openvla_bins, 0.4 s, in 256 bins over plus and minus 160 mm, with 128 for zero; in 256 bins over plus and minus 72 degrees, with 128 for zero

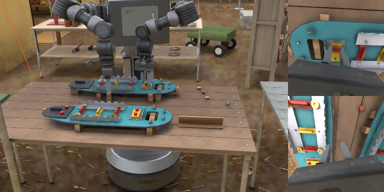R -174 -37 1572, 3 91 40, -15 -40 91, 32. L 11 -79 1764, 3 91 41, -94 -11 31, 24. Base. Camera 734, -3 -91 -41

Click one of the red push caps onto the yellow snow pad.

128 128 128 128 128 128 74 127 123 125 129 128 128 0 128 128 128
